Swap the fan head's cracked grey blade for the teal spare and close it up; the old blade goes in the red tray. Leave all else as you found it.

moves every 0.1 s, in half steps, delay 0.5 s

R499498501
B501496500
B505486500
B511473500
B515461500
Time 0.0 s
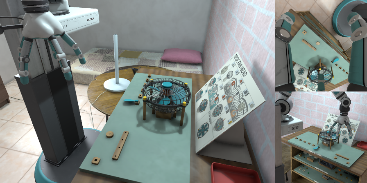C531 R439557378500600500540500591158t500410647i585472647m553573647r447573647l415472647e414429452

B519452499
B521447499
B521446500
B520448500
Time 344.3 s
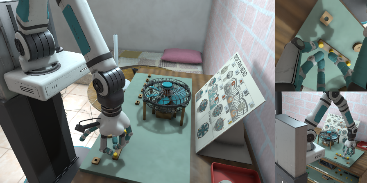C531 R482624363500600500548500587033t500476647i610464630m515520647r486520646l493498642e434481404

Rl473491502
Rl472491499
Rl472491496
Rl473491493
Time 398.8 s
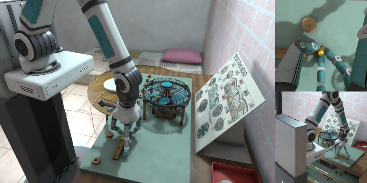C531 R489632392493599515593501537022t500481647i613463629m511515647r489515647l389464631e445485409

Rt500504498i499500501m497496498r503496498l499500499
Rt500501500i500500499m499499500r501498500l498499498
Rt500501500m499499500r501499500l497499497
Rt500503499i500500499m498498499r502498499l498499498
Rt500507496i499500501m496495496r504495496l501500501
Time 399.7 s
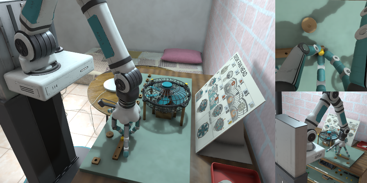C531 R489632392493599515593501537012t500486647i609464632m509512647r492511647l389464631e445484409

Rt500530476i498501502m483477479r517477479
Rt500537464m479470469r522470468l503501502
Ri499500501m479470468
hold
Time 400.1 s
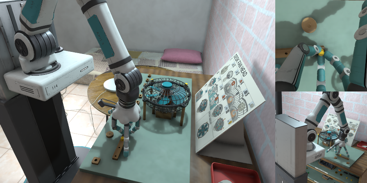C531 R489632392493599515593501537010t500488646i605466636m508511646r492511646l395466636e445484409

Rt500535466i498501501m479469468l499500499
Rr521470468
hold
hold
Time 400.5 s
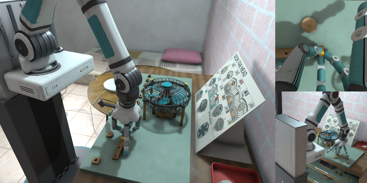C531 R489632392493599515593501537007t500490644i602467639m507511645r493510645l401468640e445484409

Rt500535467i509497493l489496492
Rl485495489
hold
Ri509497493l491497492
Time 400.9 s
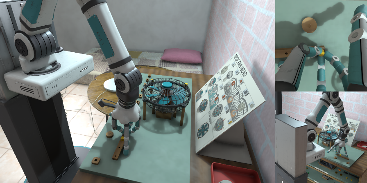C531 R489632392493599515593501537007t500490644i596469643m507511645r493510645l404469642e445484409

Ri509497493l496499497
Ri509497492
Ri509497492
hold
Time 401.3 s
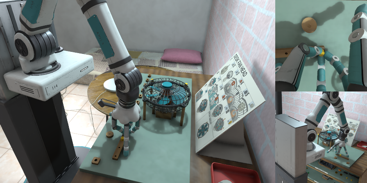C531 R489632392493599515593501537007t500490644i600468640m507511645r493510645l393465634e445484409

hold
R497478500
R499456501
R504432502
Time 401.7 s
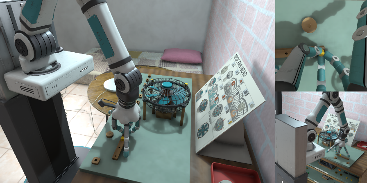C531 R489632392493599515593501537007t500490644i606466635m507511645r493510645l390465631e445484409

R515418502
R546426507501502499500
R580442511501504499500
R596456513501506499500
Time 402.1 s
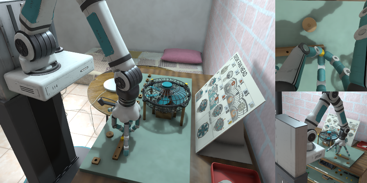C531 R489627392493599515593501537007t500490644i609465633m507511645r493510645l389464631e442482411

R598462514501506499500
R597464515504506499500
R597464515504506499500
R597464515503506497500
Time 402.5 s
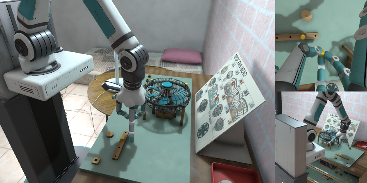C531 R500611394494599516593500536007t500490644i609465633m507511645r493510645l389464631e438479416

R597464515503506497500
R596472513503506497500
R587484513503506497500
R556510509
